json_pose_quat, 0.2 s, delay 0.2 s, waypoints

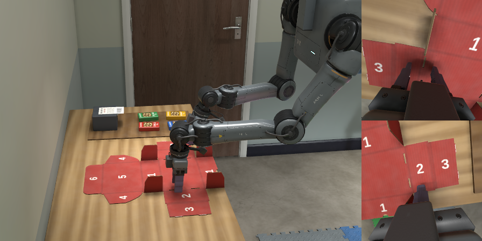R 474 -154 59, 32 0 -95, 0 -100 0, 0. L 565 114 29, 5 0 -100, 0 -100 0, 52. Base. Camera 753 1520 948, -13 -90 -42, -99 14 1
{"right": {"position": [0.474, -0.154, 0.059], "rotation": [0.000, 0.986, -0.001, 0.164], "gripper": 0.000}, "left": {"position": [0.565, 0.114, 0.029], "rotation": [0.000, -1.000, -0.001, -0.027], "gripper": 0.052}, "base": [0.000, 0.000, 0.000]}

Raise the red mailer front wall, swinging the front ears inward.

{"right": {"position": [0.380, -0.150, 0.052]}, "left": {"position": [0.566, 0.114, 0.028], "gripper": 0.094}, "base": [0.000, 0.001, 0.000]}
